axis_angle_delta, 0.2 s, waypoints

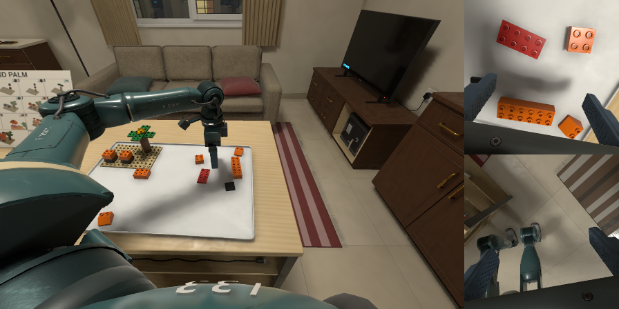R 392 -279 273, 0 0 -100, 0 -100 0, 110. L 489 345 75, 0 0 -100, 83 56 0, 105. Base. Head 31 41. Camera 102 43 494, 65 39 -66, 51 -86 0

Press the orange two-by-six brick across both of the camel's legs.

left position: 2.2 -4.7 -2.0; rotation: -0.02 -0.06 1.00 1.0
base: 0.0 0.0 0.0
head: -0.1 0.0
